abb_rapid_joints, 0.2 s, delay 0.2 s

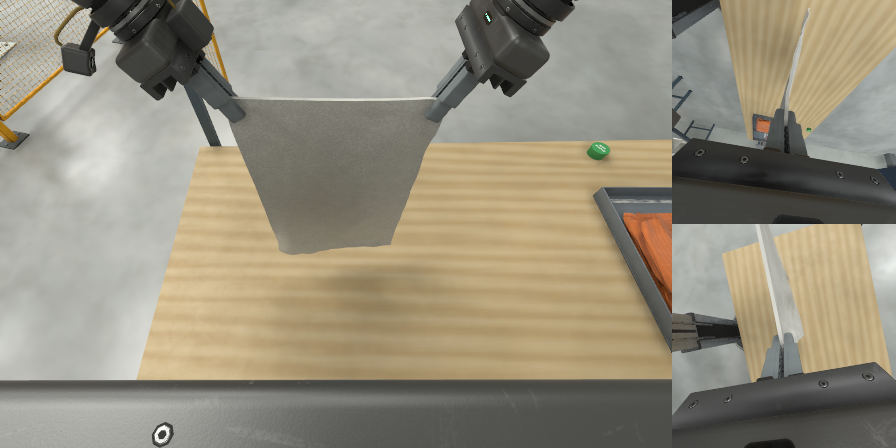R joints 133 35 -116 118 -44 31 -86, 462 -126 546, 0 43 -90, 100 0 0, 3. L joints 113 40 -87 118 -66 27 91, 461 126 547, 0 -49 -87, 100 1 0, 3. Torso joints 939. Base. Head 0 58. Camera 121 -1 820, 53 0 -85, 0 -100 0
T_ROB_R: MoveAbsJ [132.5,34.8,-116.3,117.7,-44.4,31.5,-85.8], vmax, fine, tool0;
T_ROB_R: g_MoveTo 2.8;
T_ROB_L: MoveAbsJ [113.5,40.2,-87.4,117.6,-65.7,27.4,91.0], vmax, fine, tool0;
T_ROB_L: g_MoveTo 2.8;
Set_torso [938.6];
Set_base [0.0,0.0,0.0];
Set_head [-0.1,58.0];

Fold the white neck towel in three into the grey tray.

T_ROB_R: MoveAbsJ [132.5,34.8,-116.4,117.4,-44.5,31.5,-86.0], vmax, fine, tool0;
T_ROB_R: g_MoveTo 0.0;
T_ROB_L: MoveAbsJ [113.4,40.1,-87.6,116.8,-65.8,27.9,89.8], vmax, fine, tool0;
T_ROB_L: g_MoveTo 0.0;
Set_base [-58.9,5.7,-11.7];
